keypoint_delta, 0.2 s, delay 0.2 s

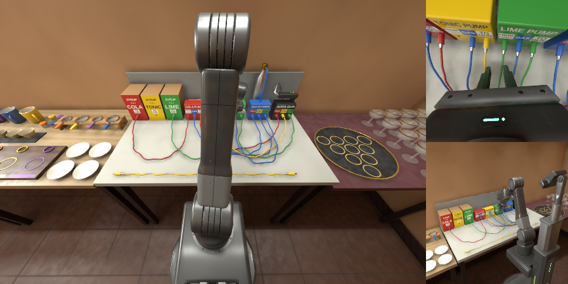R 94 499 703, -8 91 42, 98 0 19, 27. Base. Head 0 46. Camera 600, 0 72 70, 100 0 0

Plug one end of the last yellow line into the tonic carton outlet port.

R422494447481499480474500501 B500500500
